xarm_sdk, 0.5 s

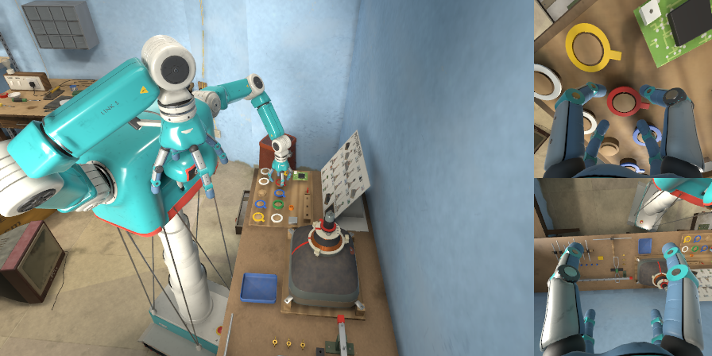R 364 -245 1418, 0 0 -100, 48 88 1, 126, tips 0 -73 123, 72 0 123, 0 72 123, -72 0 123. L 228 545 762, -2 0 -100, 83 56 -1, 63, tips 0 38 123, 38 0 123, 0 -38 123, -38 0 123. Base. Camera 706 -630 1806, -33 70 -63, 91 42 -1
right.set_servo_cartesian([364.4, -245.4, 1418.1, 179.7, 0.0, 151.5])
right.set_gripper_position(850)
right.move_thumb(0.0, -72.6, 123.2)
right.move_index(72.4, 0.0, 123.3)
right.move_middle(0.0, 72.4, 123.3)
right.move_ring(-72.4, 0.0, 123.3)
left.set_servo_cartesian([228.1, 544.7, 761.7, -179.3, -0.6, 123.9])
left.set_gripper_position(427)
left.move_thumb(0.0, 38.3, 123.1)
left.move_index(38.4, 0.0, 123.1)
left.move_middle(0.0, -38.4, 123.1)
left.move_ring(-38.5, 0.0, 123.1)
base.move(0.0, 0.0, 0.0)

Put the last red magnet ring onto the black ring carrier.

right.set_servo_cartesian([364.8, -245.2, 1418.1, 179.7, 0.0, 151.5])
left.set_servo_cartesian([229.0, 544.7, 747.1, -179.3, -0.5, 123.4])
left.set_gripper_position(399)
left.move_thumb(0.0, 34.3, 123.1)
left.move_index(34.4, 0.0, 123.1)
left.move_middle(0.0, -34.4, 123.1)
left.move_ring(-34.5, 0.0, 123.1)
